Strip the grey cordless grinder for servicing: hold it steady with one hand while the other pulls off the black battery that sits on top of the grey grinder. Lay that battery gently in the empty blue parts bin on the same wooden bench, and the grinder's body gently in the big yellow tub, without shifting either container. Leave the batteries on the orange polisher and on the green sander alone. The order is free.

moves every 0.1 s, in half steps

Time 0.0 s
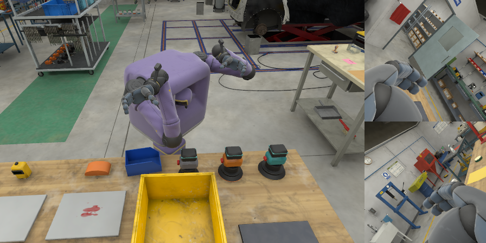C537 R464605412527509404404506474083t517489604i526592607m507592607e487674449 L559614502471510405405485527082t517511604i526408607m507408607e599653577

R498498502 L498498502
R496494503 L496494503e497506495
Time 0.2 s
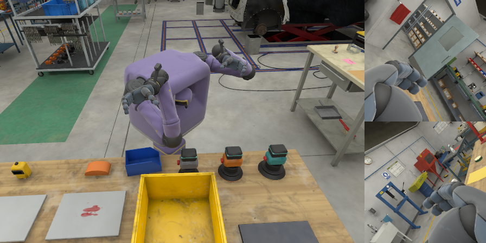C537 R464605412527509404404506474083t517489604i526592607m507592607e487674449 L559614502471510405405485527082t517511604i526408607m507408607e599653577

R496484503e509488513 L496484503e489510484
R496470503e515476522 L496470503e483506477
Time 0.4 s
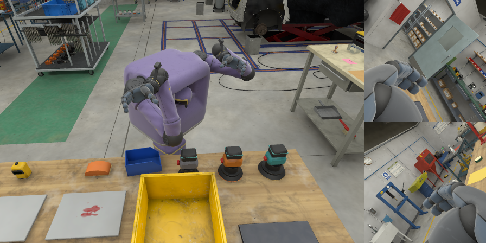C537 R464604412527509404404506474083t517489604i526592607m507592607e487672450 L559612502471510405405485528082t517511604i526408607m507408607e598654575

R497460505e513466524 L496458503e479496478
R497450505e510456520 L496450503e479486478
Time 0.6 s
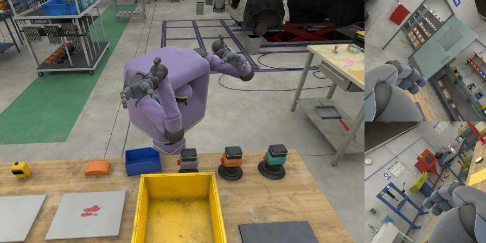C537 R464598413527509404404506474083t517489604i526592607m507592607e489668453 L558607502471510405405485528082t517511604i526408607m507408607e596653573

R496444503e510450518 L496444503e479480478
R498448500e508452517 L498448502e480478482
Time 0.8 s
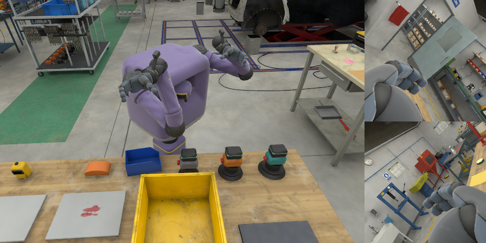C537 R464592413527509404404506474083t517489604i526592607m507592607e490662455 L558601502471510405405485528082t517511604i526408607m507408607e593650570

R498454500e503460516 L498454500e483478489
R498454502e503460514 L498454500e484476491
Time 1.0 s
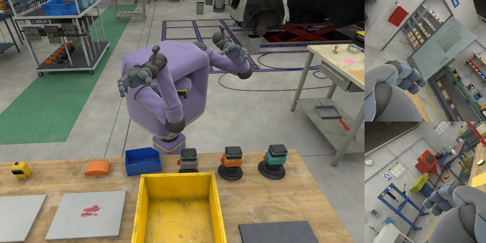C537 R464588412527509404404506474083t517489604i526592607m507592607e491657456 L558596502471510405405485527082t517511604i526408607m507408607e591648569

R498454502e503460514 L498452502e484474491
R498456502e503462514 L498456502e484476493
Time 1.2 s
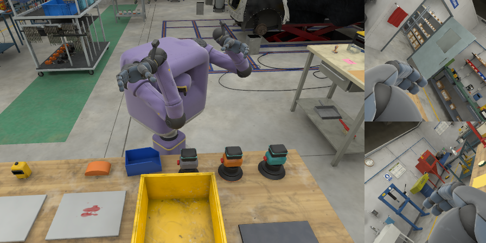C537 R464584412527509404404506474083t517489604i526592607m507592607e491652458 L559592502471510405405485527082t517511604i526408607m507408607e589644567

R498454502e503460514 L498454502e484474491
R498452502e503458514 L498454500e483474489
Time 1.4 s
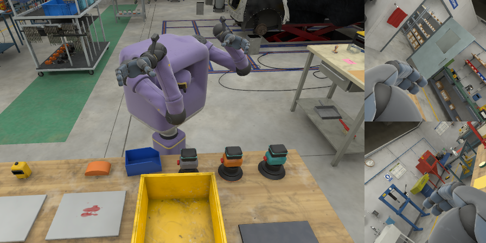C537 R464578412527509404404506474083t517489604i526592607m507592607e491648459 L559586502471510405405485527082t517511604i526408607m507408607e588641566

R498454502e503460514 L498454500e483474489
R498456502e503460514 L498454502e482476489
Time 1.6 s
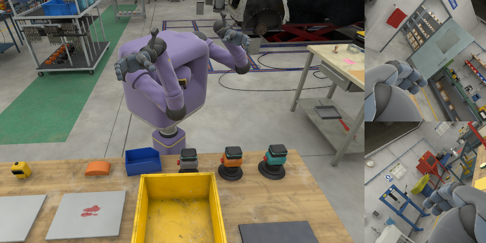C537 R464573412527509404404506474083t517489604i526592607m507592607e492643460 L559581502471510405405485527082t517511604i526408607m507408607e586638565

R498454502e505458513 L498454502e479476486
R498458502e505462515 L498458502e477482486
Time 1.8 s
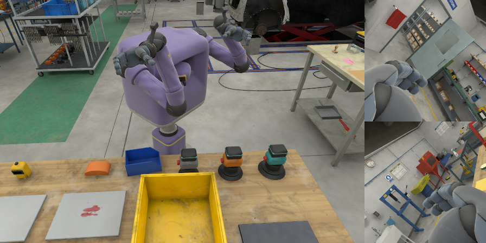C537 R464568412527509404404506474083t517489604i526592607m507592607e492638462 L559577502471510405405485527082t517511604i526408607m507408607e584635563

R498468500e502472518 L498466502e475488489
R498482500e503484516 L498482502e475502487
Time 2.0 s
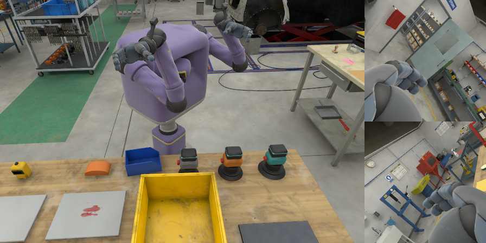C537 R464566412527509404404506474083t517489604i526592607m507592607e493635464 L559574502471510405405485527082t517511604i526408607m507408607e581633562

Re506494509 Le481510486
hold
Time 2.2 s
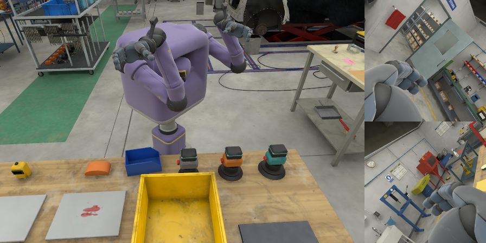C537 R464566412527510404404506474083t517489604i526592607m507592607e493634465 L559574502471510405405485527082t517511604i526408607m507408607e578634560

hold
L496494503
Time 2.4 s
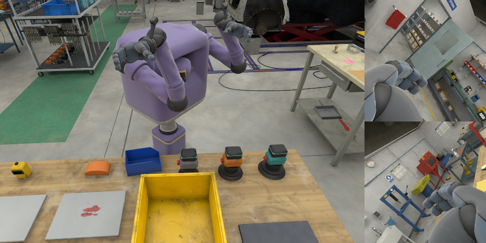C537 R464566412527510404404506474083t517489604i526592607m507592607e493634465 L559574501471510405405485527082t517511604i526408607m507408607e578634560

hold
R501498504 L496500501
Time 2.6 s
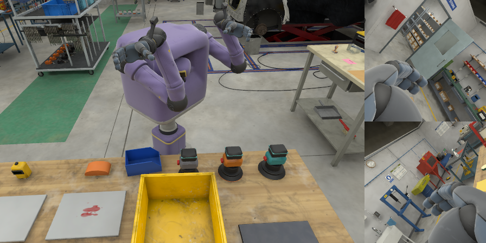C537 R464566412527509404404506474083t517489604i526592607m507592607e493634465 L559574502471510405405485527082t517511604i526408607m507408607e578634560

R507504503501496504500e491512498 L495508495500504498500e503510514
R519514502502492508500e478526490 L493522487501508496500e510516531
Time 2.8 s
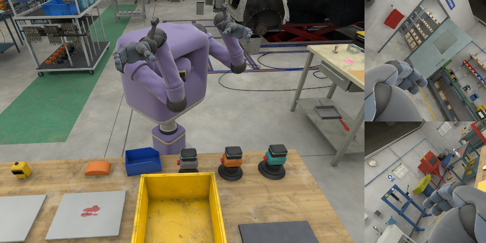C537 R466567412528510405404504472083t517489604i526592607m507592607e493635465 L558575500469511405405486529082t517511604i526408607m507408607e579635561

R531528504503488514500e462542485 L489540478502512491500e508530539
R546538503502484518500e457552490 L483556469502516489500e496546540
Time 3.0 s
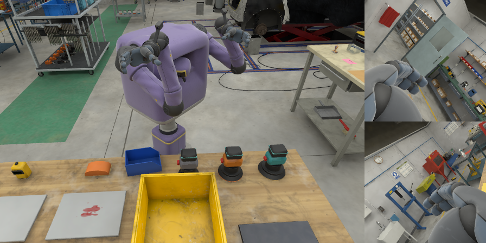C537 R470570412532513406406499467083t517489604i526592607m507592607e489639463 L557581497465513407406489534082t517511604i526408607m507408607e580638565

R556548503502480522500e465558509 L480570461504520489500
R560554506505478525500e467556517 L477578460503522487500e470568535
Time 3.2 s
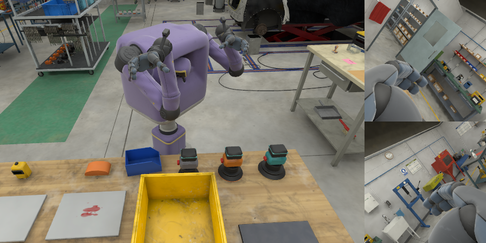C537 R477576412538517409409491460083t517489604i526592607m507592607e485645464 L555589493459516410409493541082t517511604i526408607m507408607e578644569

R561560508506476527500e455556509 L474584462503522485500
R559566508508476527500e454556516 L468586466503522485500
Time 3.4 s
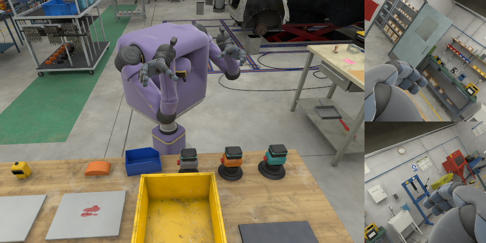C537 R484584413544524413414483452083t517489604i526592607m507592607e480651465 L552599489453520414412498548082t517511604i526408607m507408607e575651573

R557570511508478527500e463552530 L467586468505524485500
R558572515508478527500e458550525 L469586470505524485500
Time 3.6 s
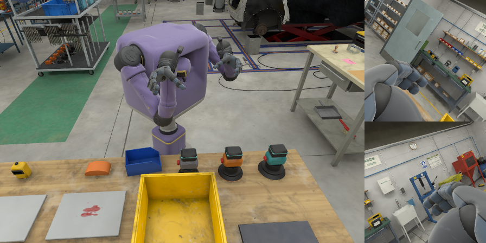C537 R489590414547529417419478446083t517489604i526592607m507592607e476657468 L549606486448523418416501554082t517511604i526408607m507408607e573656578

R555576517508478527500e445546511 L471588467505522487500
R546580517510478527500e446542515 L472586463503522487500
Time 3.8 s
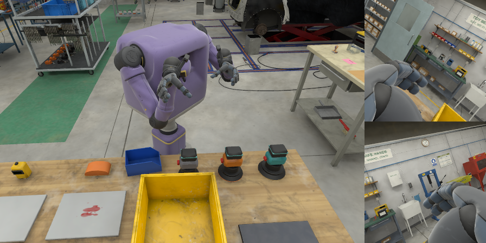C537 R497601416551539423428470437083t517489604i526592607m507592607e470662470 L545619481441529424422505562082t517511604i526408607m507408607e571659581

R541584520512480526500e453540528 L472586461503524485500
R538584525511480524500e458538533 L472584461505524485500
